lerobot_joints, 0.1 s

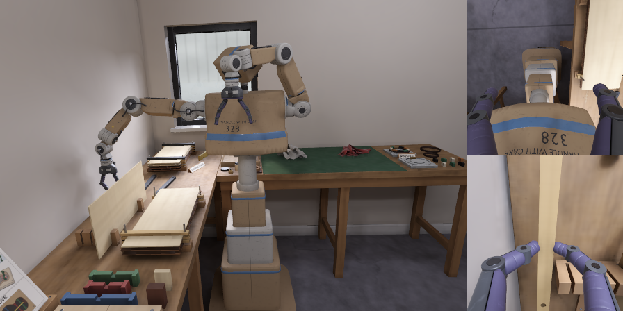R joints 4 102 -71 70 -26 30 -9, 91 -739 81, 0 0 -100, 1 100 0, 15, tips 0 -15 145, 0 17 146. L joints 164 -19 -128 78 -9 77 -44, 279 -52 465, 0 0 -100, 0 -100 0, 126, tips 0 75 146, 0 -74 147. Torso joints 618. Base. Camera 1528 16 688, -96 -6 -29, -5 100 -5
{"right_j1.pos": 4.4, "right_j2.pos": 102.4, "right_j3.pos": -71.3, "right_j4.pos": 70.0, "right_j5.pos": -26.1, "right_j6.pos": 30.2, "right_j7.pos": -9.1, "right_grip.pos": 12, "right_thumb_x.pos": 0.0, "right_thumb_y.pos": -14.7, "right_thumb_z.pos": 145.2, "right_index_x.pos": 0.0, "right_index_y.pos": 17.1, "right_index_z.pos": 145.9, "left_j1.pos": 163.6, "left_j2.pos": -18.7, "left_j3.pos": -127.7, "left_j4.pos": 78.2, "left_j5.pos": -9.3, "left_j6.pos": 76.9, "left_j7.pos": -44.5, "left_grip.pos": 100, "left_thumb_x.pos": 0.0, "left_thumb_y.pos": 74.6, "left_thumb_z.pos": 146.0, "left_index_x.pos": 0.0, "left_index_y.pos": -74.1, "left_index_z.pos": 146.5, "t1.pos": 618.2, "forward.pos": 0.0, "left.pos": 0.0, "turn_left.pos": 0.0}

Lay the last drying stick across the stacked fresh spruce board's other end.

{"right_j1.pos": 8.3, "right_j2.pos": 110.1, "right_j3.pos": -72.5, "right_j4.pos": 78.6, "right_j5.pos": -28.4, "right_j6.pos": 30.2, "right_j7.pos": -0.5, "right_grip.pos": 0, "right_thumb_x.pos": 0.0, "right_thumb_y.pos": 10.3, "right_thumb_z.pos": 131.8, "right_index_x.pos": 0.0, "right_index_y.pos": -20.5, "right_index_z.pos": 123.4, "left_j1.pos": 163.6, "left_j2.pos": -18.6, "left_j3.pos": -127.7, "left_j4.pos": 78.3, "left_j5.pos": -9.3, "left_j6.pos": 76.8, "left_j7.pos": -44.5, "left_grip.pos": 100, "left_thumb_x.pos": 0.0, "left_thumb_y.pos": 74.6, "left_thumb_z.pos": 146.0, "left_index_x.pos": 0.0, "left_index_y.pos": -74.1, "left_index_z.pos": 146.5, "t1.pos": 618.2, "forward.pos": 0.0, "left.pos": 0.0, "turn_left.pos": 0.0}
